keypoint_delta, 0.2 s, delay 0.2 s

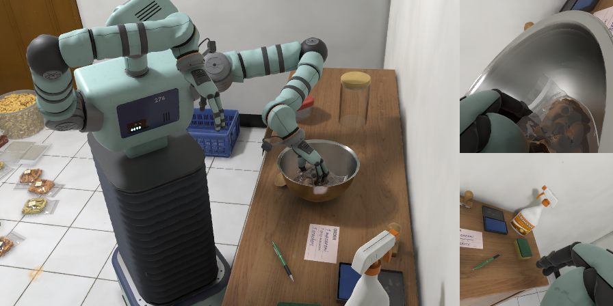R -88 568 986, 0 100 0, 47 0 -88, 81, tips 13 -10 103, 18 89 104, 3 90 105. L 162 854 1092, 4 100 -3, -84 5 54, 13, tips 13 -33 103, 18 -58 105, 4 -60 104. Camera 1691, -4 56 82, 100 8 0

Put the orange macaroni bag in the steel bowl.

R500500500500500500500500500 L499499500511499494490500508t501488496i500509498m500504499
